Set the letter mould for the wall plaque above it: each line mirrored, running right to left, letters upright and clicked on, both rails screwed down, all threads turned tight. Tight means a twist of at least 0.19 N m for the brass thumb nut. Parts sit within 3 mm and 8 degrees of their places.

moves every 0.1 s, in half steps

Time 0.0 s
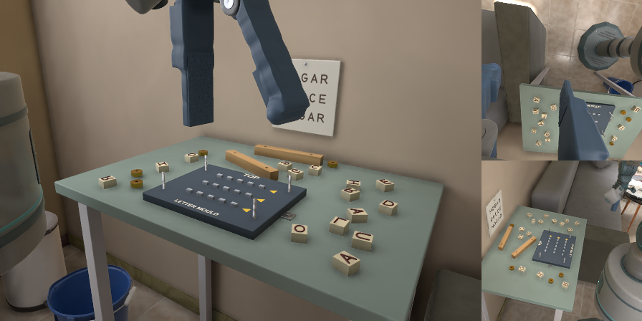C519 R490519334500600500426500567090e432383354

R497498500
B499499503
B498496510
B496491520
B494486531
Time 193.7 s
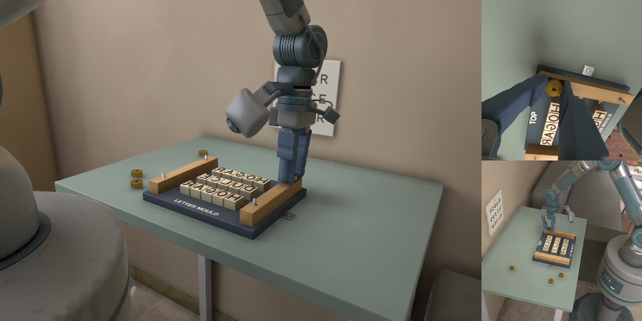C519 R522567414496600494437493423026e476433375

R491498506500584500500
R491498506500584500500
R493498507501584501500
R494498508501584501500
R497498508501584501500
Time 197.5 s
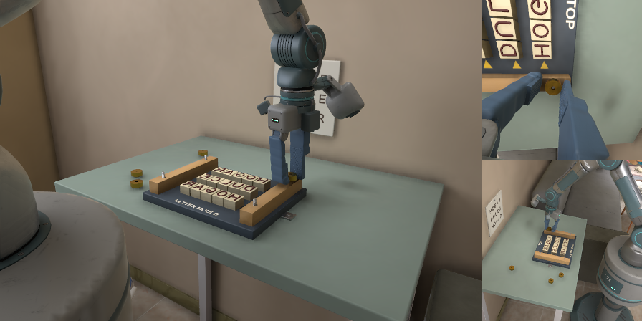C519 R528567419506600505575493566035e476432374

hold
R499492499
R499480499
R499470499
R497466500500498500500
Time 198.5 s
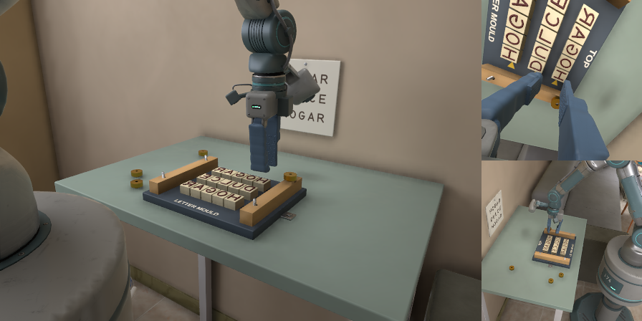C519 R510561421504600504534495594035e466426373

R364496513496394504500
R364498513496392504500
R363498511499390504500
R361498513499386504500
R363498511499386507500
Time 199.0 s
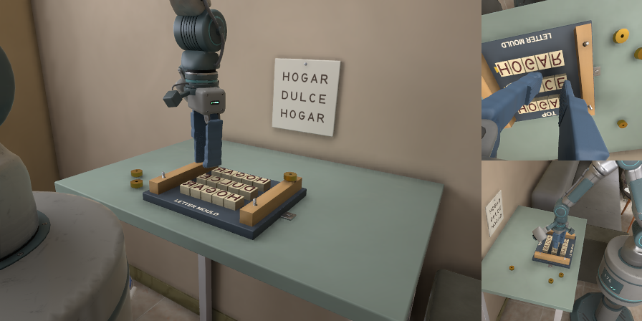C519 R476561424500600501441499581035e450420374

R361500513499384507500
R361502513501384507500
R366514511503384509500
R374534511503388509500
R399542509503408509500
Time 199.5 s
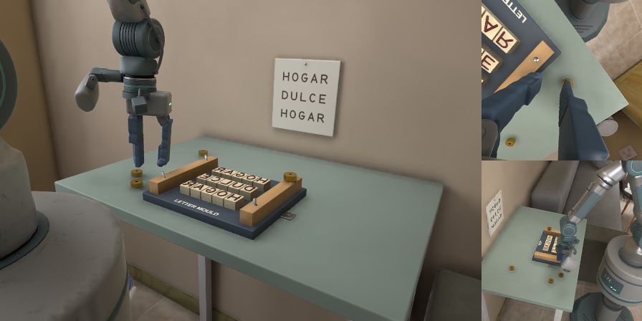C519 R443566427495600498400495495035e437420378

R435536505503440506500
R467520501501468504500
hold
R497500500
hold
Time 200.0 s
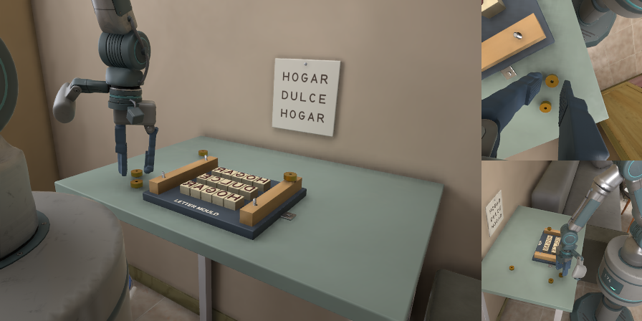C519 R437569427493600498404493474035e434422383

hold
R500508500
R501520501500502500500
R501528501
R501530501
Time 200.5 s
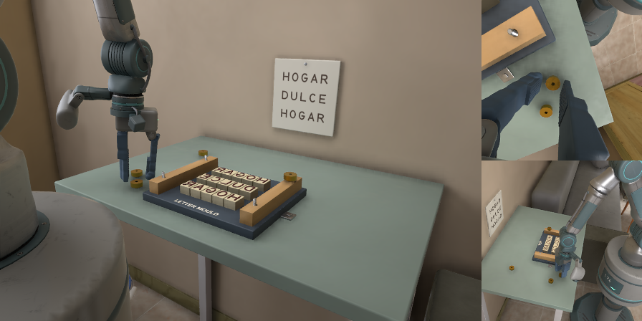C519 R438574428493600498403493475035e435424387

R500526500
R500520497
R500510497
R500504497
hold
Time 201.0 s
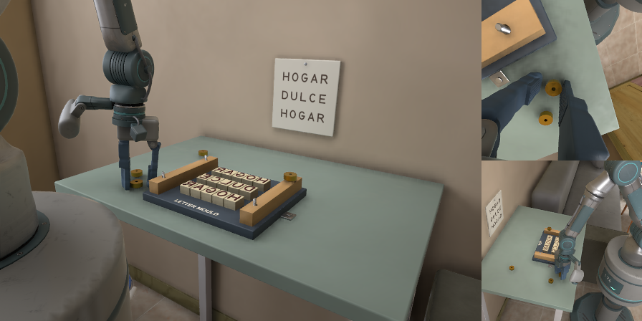C519 R438578428493600498403493475035e436427391

hold
R499498499500500500479
hold
hold
hold
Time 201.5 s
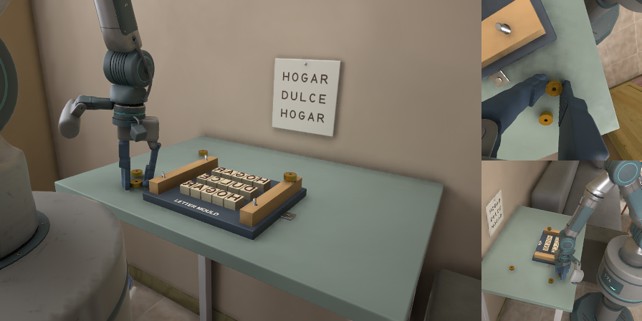C519 R438578428493600498403493475026e436427391

hold
hold
R504482496501494499500
R513464490501482499500
R534434475503462500500
R557416461503442500500
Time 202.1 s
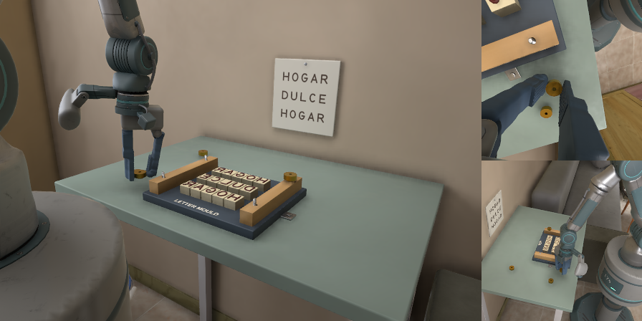C519 R443569426493600498410493458026e436423385

R581416446503432497500
R595436435501428496500
R604464432499430496500
R605486430499430496500
R605498430497430494500
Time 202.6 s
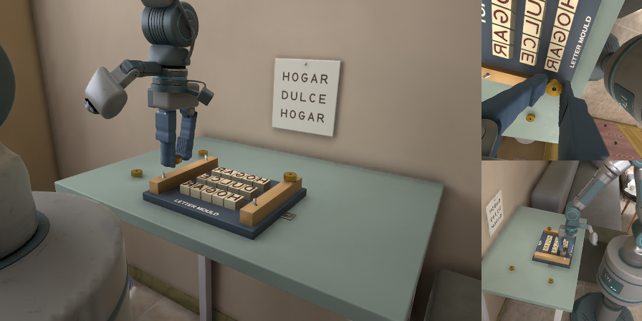C519 R467559410496600497451495413026e443415367

R607500429497430494500
R607498429497432494500
R607498429499432496500
R604498429497430497500
R601502432496428496500
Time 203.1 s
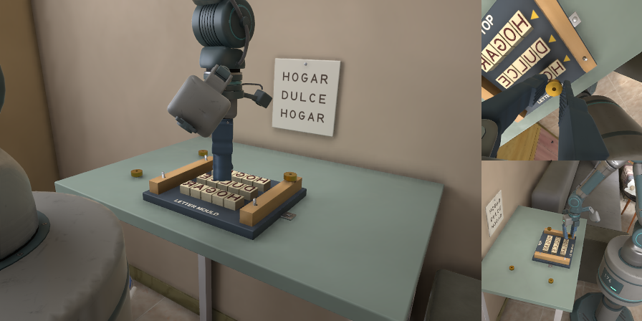C519 R494559393500600495510495401026e454416360

R591508439496428496500
R574512450496432496500
R548512467496450499500
R527510482497470497500
R510506493499486499500
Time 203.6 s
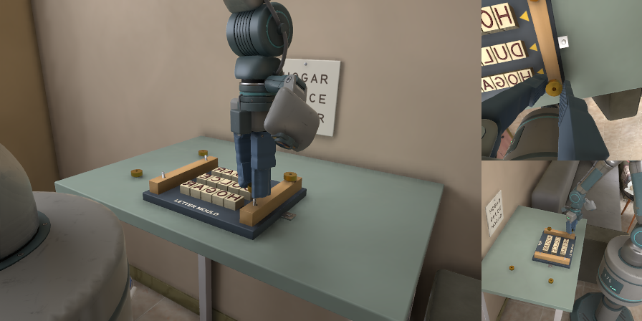C519 R508562385504600494551493414026e462418358

R501500496
hold
hold
hold
R499500499
R496504499
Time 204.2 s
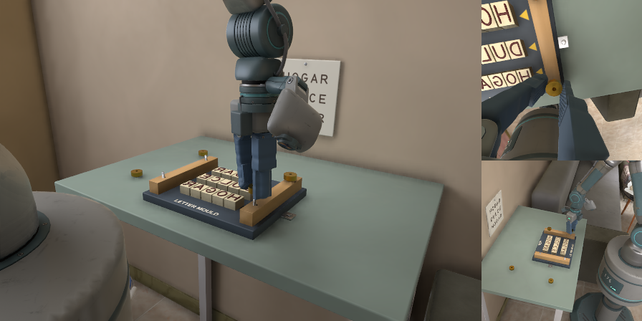C519 R508562384504600493552492415026e463418358

R496508499499498499500
R497510497
R499510499
R499510499
R499510499
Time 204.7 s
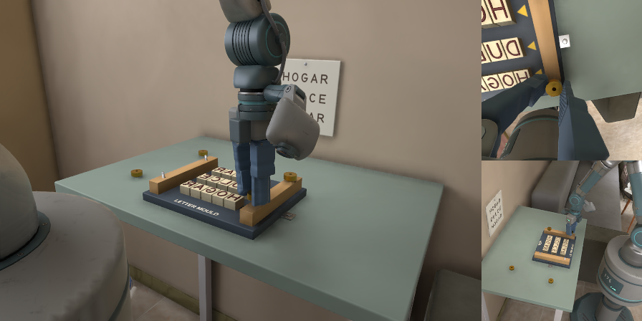C519 R507565385504600493552492415026e465420360

R499510499
R499506499
hold
hold
R493500496501550499500
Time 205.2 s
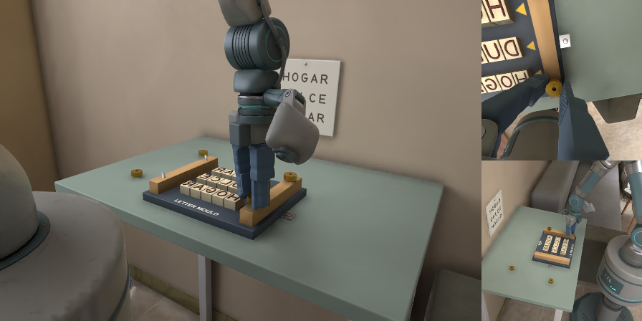C519 R507566385504600493551492414026e466420361

R487498496501598499500
R484498496500624500500
R483498500501624501500
R483498503501626501500
R486498506501626501500
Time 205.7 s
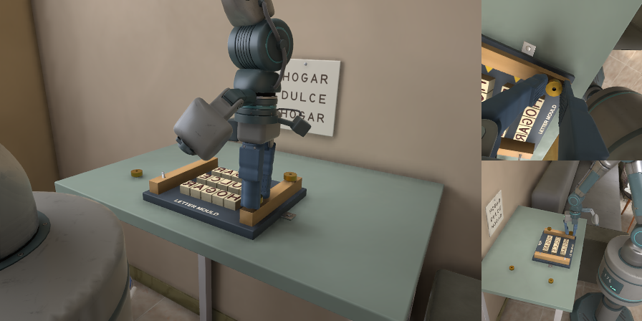C519 R504566385497600493449492414026e466421361

R489498508501626501500
R490498510503624500500
R493498513503624500500
R496498513503626500500
R498498513500626500500
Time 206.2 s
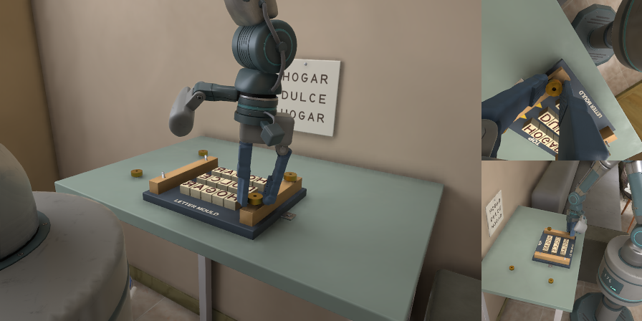C519 R502566388492600500401492507026e467421360

R501498513500624500500
R506498511501624499500
R508498509501624499500
R510498507501624499500
R513498504501620499500
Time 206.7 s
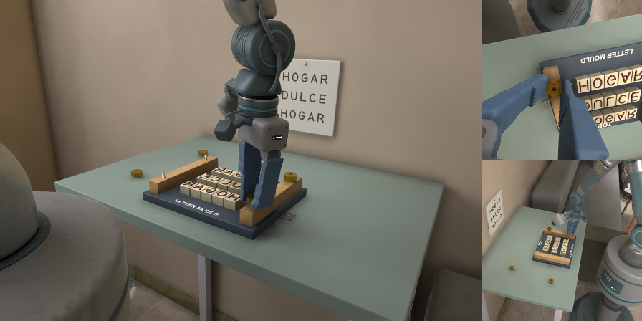C519 R504566391497600507460493591026e467420359

R510498502501594499500
R506498500501562499500
R504498499501544499500
R503498497501542499500
R503498497501542499500
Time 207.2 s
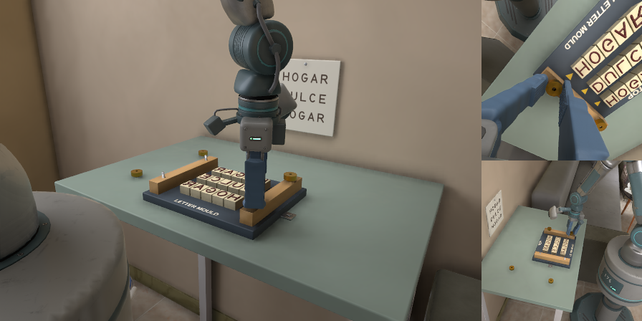C519 R506566391501600508512492599026e466420359

R503498497500546500500
R507498496500570500500
R510498493501598499500
R510498490501616499500
R507498487500620500500
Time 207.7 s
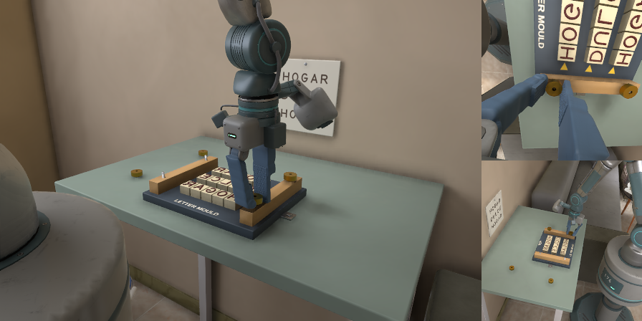C519 R508566390506600505577492564026e466420359

R506498486500620500500
R502498484500620500500
R500498483500620500500
R497498483500622500500
R496498487500598500500
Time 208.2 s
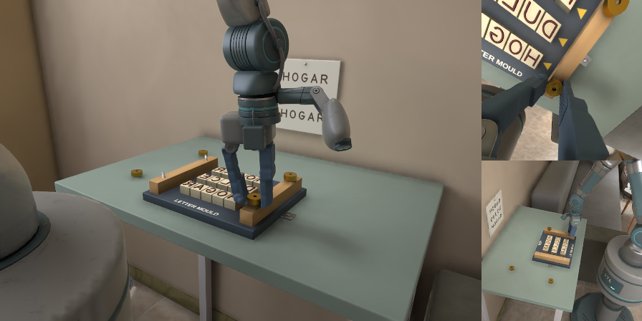C519 R509567386507600498594492466026e465420360

R496498490500564500510
R497498494500530500509
hold
hold
hold
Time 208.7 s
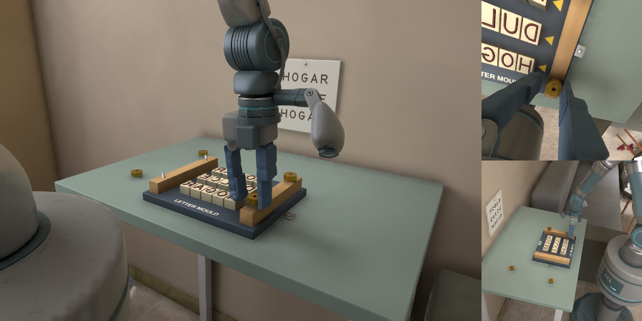C519 R508567386507600496585492448035e466420360

hold
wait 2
R503496503500452500500
R507496510500404500500
R506496514500378500500
R501496516500376500500
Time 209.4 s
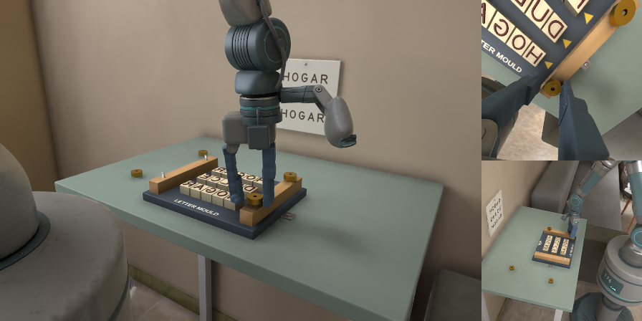C519 R510566388507600499600493498035e466420360

R494496514500376500500
R491496514500376500500
R487498513501376501500
R484498510501376501500
R483498505503376500500
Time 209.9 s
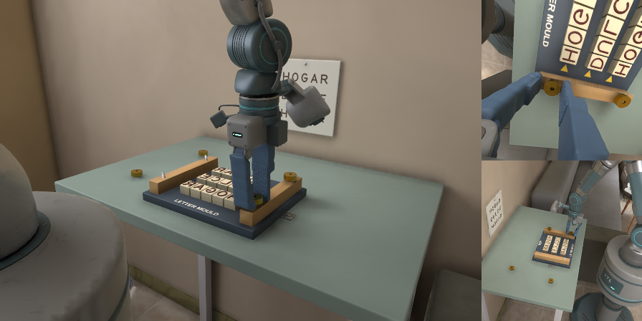C519 R507566391504600505549494587035e466420360

R482498501503374500500
R482498498501374501500
R482498496500376500500
R483498491500376500500
R483498489500376500500
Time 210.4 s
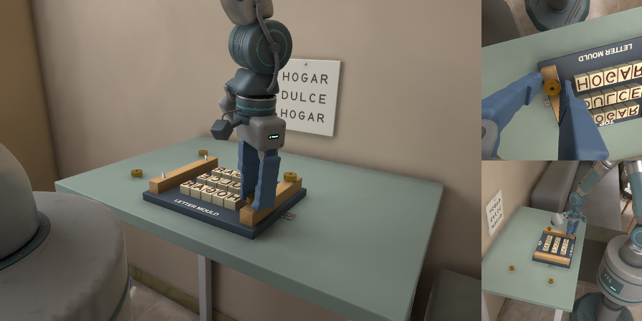C519 R503566391497600506445493583035e466420359

R487498484500376500500
R489498483500376500500
R495496480499376501500
R497496480499376501500
R502498482500376500500
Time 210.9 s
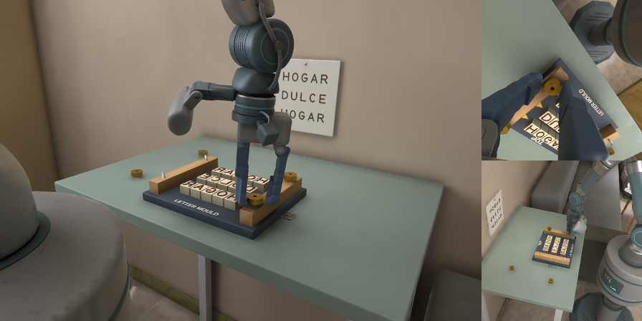C519 R501566387493600499401493490035e466420360

R504498482500376500500
R507498482499376499500
R511498486499376499500
R514498489499376499500
R517498492500378500500
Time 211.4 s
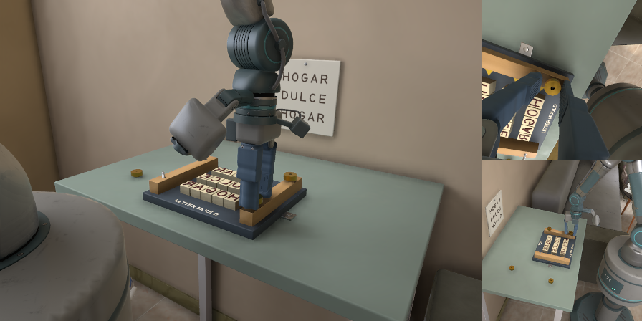C519 R504566384498600494463493407035e466420360

R516498496500378500500
R516498499499382499500
R510498502499412499500
R503496503499448499480
R500496503501480499500
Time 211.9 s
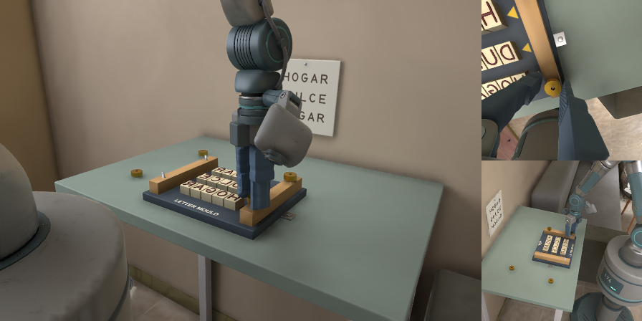C519 R507566384503600493545492411035e466420360

R500498500501494499500
hold
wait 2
R500498497
hold
hold
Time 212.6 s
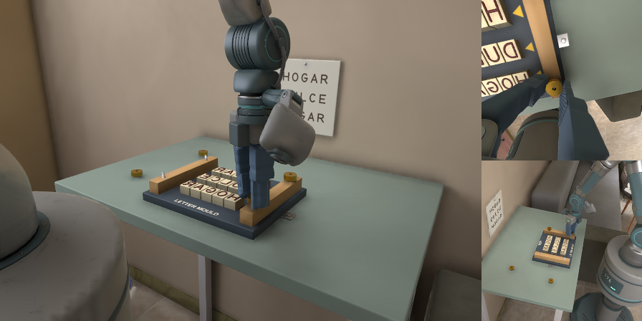C519 R507566384504600493548492413026e466420360

R493498496500550500500
R487498496500598500500
R484498496500624500500
R484498498501624501500
R486498503501624501500
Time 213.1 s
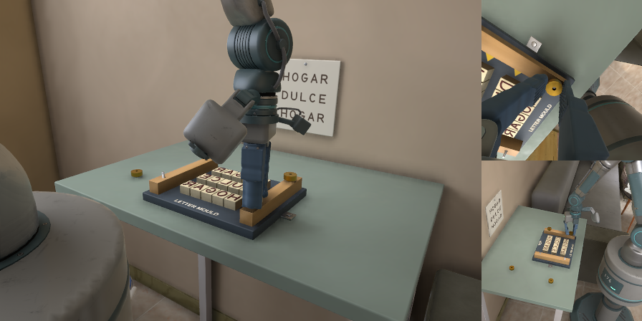C519 R504566384498600493464492407026e466421360

R486498506500626500500
R489498508500626500500
R490498510503624500500
R494498511503624500500
R496498513501624499500
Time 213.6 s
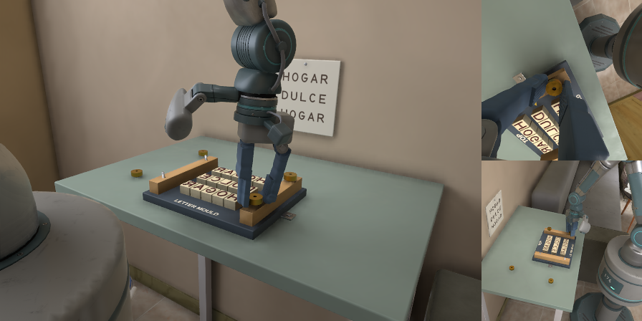C519 R502566387493600499401493489026e467421360

R500498511500624500500
R503498511500624500500
R506498511501624499500
R508498509501626499500
R510498507501624499500
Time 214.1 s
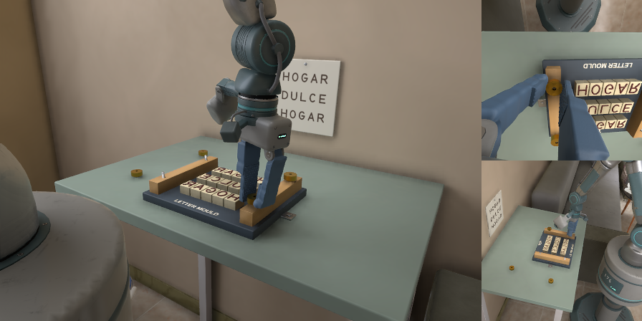C519 R504566390496600506445493583026e467420359

R511498503501624499500
R511498500501624499500
R513498499500624500500
R511498494500622500500
R511498492501620499500
